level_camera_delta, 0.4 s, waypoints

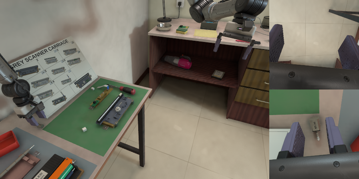R -465 566 557, 17 98 -6, -31 0 -95, 38. L 356 299 624, -24 94 -23, -84 -8 54, 94. Base. Camera 621, -2 60 80, 100 4 0

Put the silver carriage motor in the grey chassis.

R499535501500499500500 L500500500 B500500500
